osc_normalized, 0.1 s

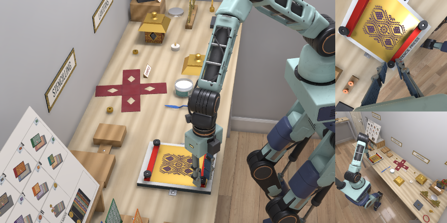R 487 284 51, 1 0 -100, -85 -53 -1, 32. Base. Camera 739 1319 1157, -11 -77 -63, -99 17 -3

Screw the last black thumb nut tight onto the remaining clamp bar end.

[-0.001, 0.005, -0.002, -0.013, 0.001, 0.342, 0.54, 0.000, 0.000, 0.000]
